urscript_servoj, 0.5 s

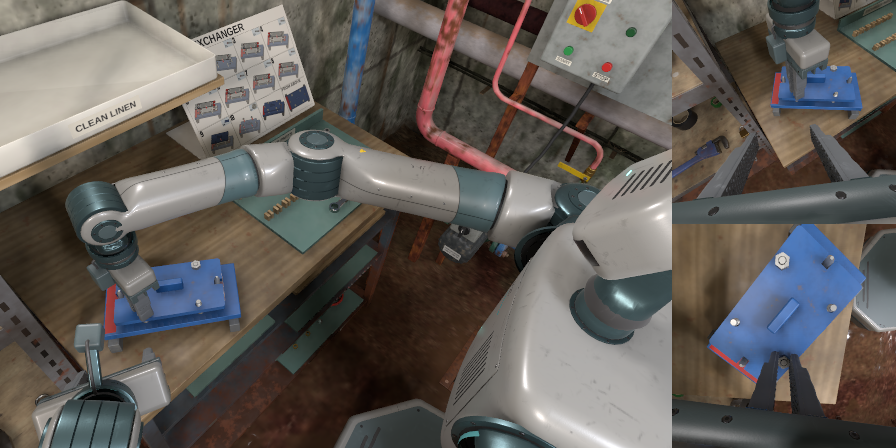R joints 87 -9 -82 55 83 -95 -13, 672 142 91, -1 0 -100, -97 25 1, 16. L joints 70 69 -56 132 -103 70 27, 568 266 199, 53 -37 -77, -58 -82 0, 76. Torso joints 634. Base. Camera 231 381 848, 24 -61 -75, -87 -48 11
servoj([1.5117, -0.1524, -1.4355, 0.9520, 1.4444, -1.6599, -0.2195]) # right
rq_move(223) # right
servoj([1.2238, 1.1977, -0.9814, 2.3031, -1.8021, 1.2234, 0.4766]) # left
rq_move(104) # left
set_torso([0.634])
set_base([0.000, 0.000, 0.0000])

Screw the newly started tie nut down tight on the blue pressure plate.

servoj([1.4887, -0.1485, -1.3935, 0.9622, 1.4044, -1.6749, 0.9101]) # right
rq_move(255) # right
servoj([1.2218, 1.1981, -0.9820, 2.3033, -1.8039, 1.2219, 0.4763]) # left
set_torso([0.635])
set_base([0.000, 0.000, 0.0001])
